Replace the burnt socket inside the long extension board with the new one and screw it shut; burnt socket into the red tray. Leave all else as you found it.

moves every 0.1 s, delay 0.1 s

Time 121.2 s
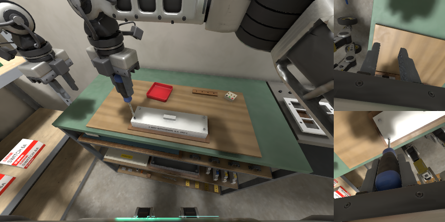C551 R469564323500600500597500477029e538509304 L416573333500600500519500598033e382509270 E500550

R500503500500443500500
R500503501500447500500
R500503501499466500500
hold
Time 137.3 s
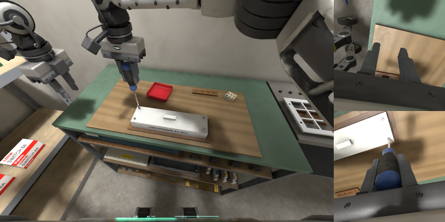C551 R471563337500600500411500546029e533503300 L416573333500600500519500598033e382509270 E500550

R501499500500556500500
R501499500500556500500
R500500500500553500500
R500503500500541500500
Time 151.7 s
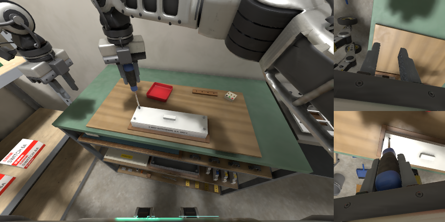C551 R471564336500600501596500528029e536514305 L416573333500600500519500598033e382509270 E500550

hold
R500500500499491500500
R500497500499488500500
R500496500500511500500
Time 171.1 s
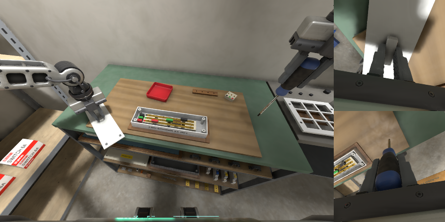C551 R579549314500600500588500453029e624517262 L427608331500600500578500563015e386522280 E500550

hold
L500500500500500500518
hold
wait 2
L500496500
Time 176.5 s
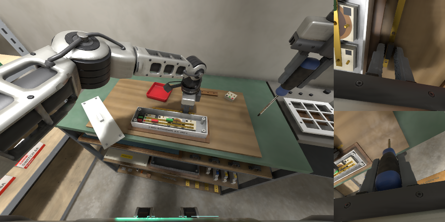C551 R579549314500600500588500453029e624517262 L522608339500600500520500598019e462530307 E500550

L500499500
L500492500
L500483499
L496475496
L489473491
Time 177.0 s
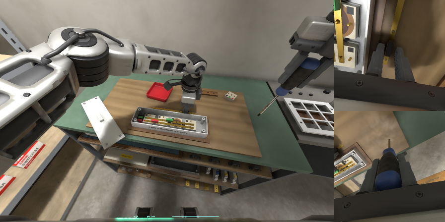C551 R579549314500600500588500453029e624517262 L522603339500600500520500598019e460526308 E500550

L475481480
L465492470
L462502468
L466508472
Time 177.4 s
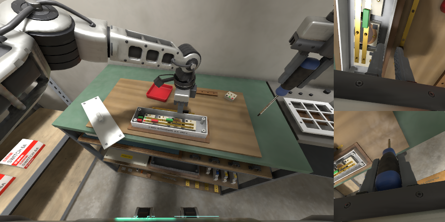C551 R579549314500600500588500453029e624517262 L511597329500600501520499598019e443518309 E500550

L479514483
L493516494
L500512499
hold
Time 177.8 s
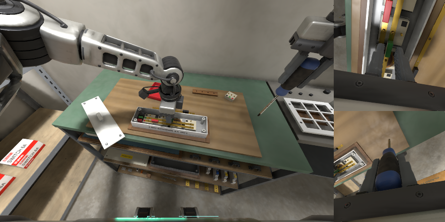C551 R579549314500600500588500453029e624517262 L503602323500600500520500598019e439519308 E500550

L500500500500499500500
L499500500500499500481
hold
L500500500
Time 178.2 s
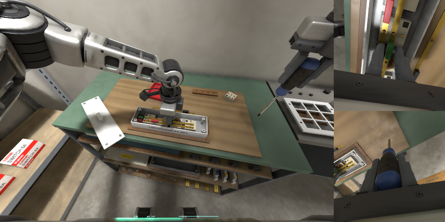C551 R579549314500600500588500453029e624517262 L503603323500600500519500598008e439519308 E500550

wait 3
L500495500
L500490501
L502485508
L504483517
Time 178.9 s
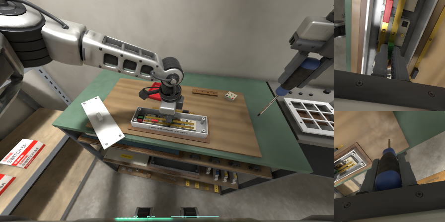C551 R579549314500600500588500453029e624517262 L503600324500600500519500598008e438518308 E500550

L508488532
L510496544
L510505545
L509513538
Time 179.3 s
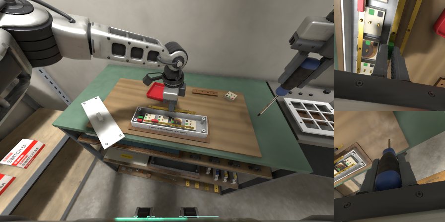C551 R579549314500600500588500453029e624517262 L507596339500600499519500598008e446521309 E500550

L506521522
L502527508
L500524502
L499516501
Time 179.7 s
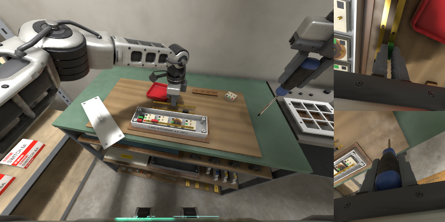C551 R579549314500600500588500453029e624517262 L509605347500600500519500598008e452529309 E500550

L500507500
hold
hold
L500500499500500500511
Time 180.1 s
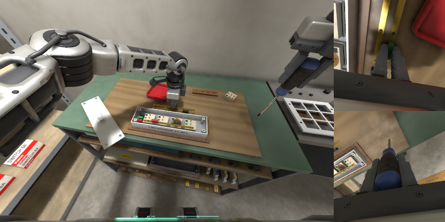C551 R579549314500600500588500453029e624517262 L509608347500600500519500598008e452530309 E500550

hold
L500500500
hold
L500496500
L500489500
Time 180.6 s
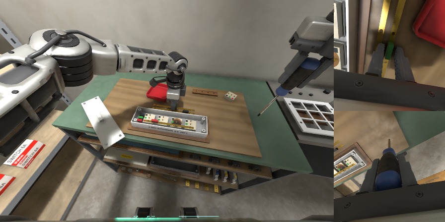C551 R579549314500600500588500453029e624517262 L509608347500600500519500598019e452530309 E500550

L499481498
L497474495
L489476487
L478485474e468477498
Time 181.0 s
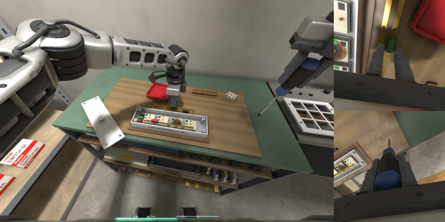C551 R579549314500600500588500453029e624517262 L508599345500600500519499598019e447523309 E500550

L470494465
L467498461
L468502462
L472507467
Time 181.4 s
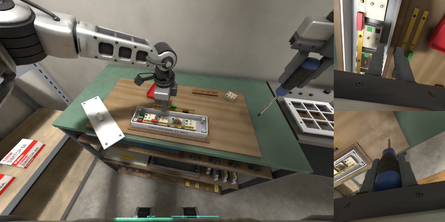C551 R579549314500600500588500453029e624517262 L495596330500600501519499598019e430515307 E500550

L481512477
L491516489
L498514497
L500507500
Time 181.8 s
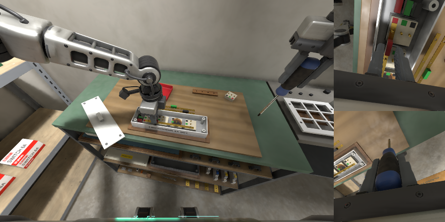C551 R579549314500600500588500453029e624517262 L488602322500600500519500598019e425517306 E500550

hold
hold
L500500500500500500481
hold
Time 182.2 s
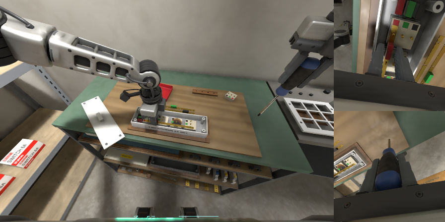C551 R579549314500600500588500453029e624517262 L488603322500600500519500598008e425517306 E500550

hold
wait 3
L500495500
L501489501
L507484507
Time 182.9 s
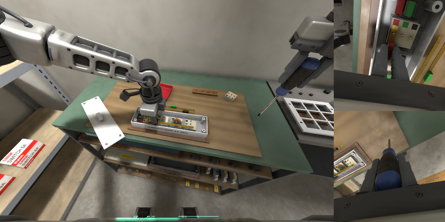C551 R579549314500600500588500453029e624517262 L489600323500600500519500598008e425516305 E500550

L515483515
L527489526
L536496535
L541500539
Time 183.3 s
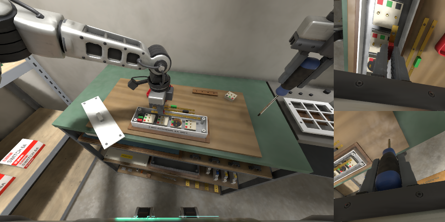C551 R579549314500600500588500453029e624517262 L499596333500600500519500598008e436517308 E500550

L541501539
L538504536
L532510531
L520520520
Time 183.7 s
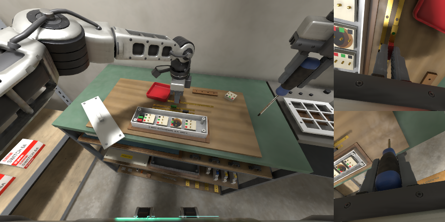C551 R579549314500600500588500453029e624517262 L515598348500600499519501598008e458526308 E500550

L508528509
L501525503
L499517501
L499508500
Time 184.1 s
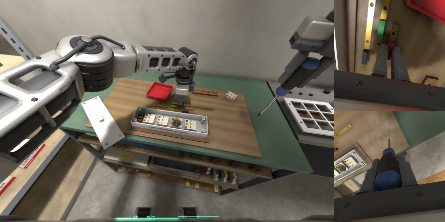C551 R579549314500600500588500453029e624517262 L517607350500600500519500598008e463533307 E500550

L500503499
hold
hold
L500500500500501500511
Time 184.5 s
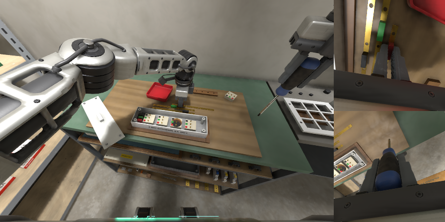C551 R579549314500600500588500453029e624517262 L517608350500600500519500598008e463533307 E500550

hold
hold
hold
L500499500
L500492500
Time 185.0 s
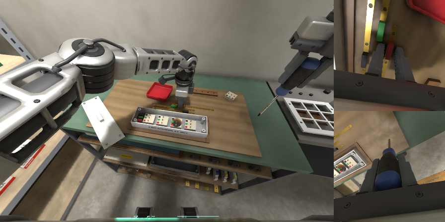C551 R579549314500600500588500453029e624517262 L517608350500600500520500598019e463533307 E500550

L500483499
L499475494500499500503
L496472487500499500516
L493481471
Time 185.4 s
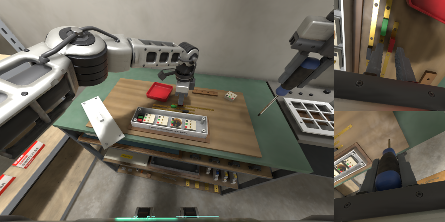C551 R579549314500600500588500453029e624517262 L517598347500600501519499598035e458526308 E500550

L490492456500500500512
L488498449
L488500451499500500504
L491504464e487490499
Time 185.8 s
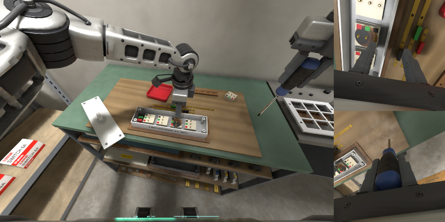C551 R579549314500600500588500453029e624517262 L512596328501600501519499598051e446518309 E500550

L495508479
L498506491
hold
hold
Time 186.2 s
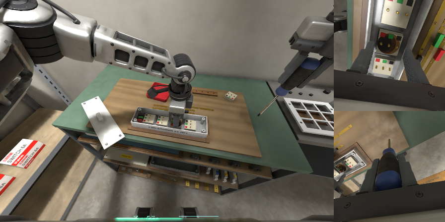C551 R579549314500600500588500453029e624517262 L510598322500600500519500598051e445517308 E500550

hold
L500504500
L500509500
L500513500
L500515500
